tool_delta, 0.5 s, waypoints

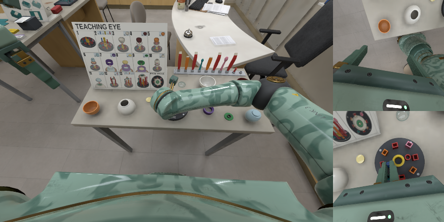R 6 427 301, 3 82 58, 100 0 -5, 8. L -349 209 238, 0 100 0, 89 0 -45, 110. Base. Camera 478, 0 86 52, 100 0 0

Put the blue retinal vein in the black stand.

R499501503500499500515 L500500500 B500500500
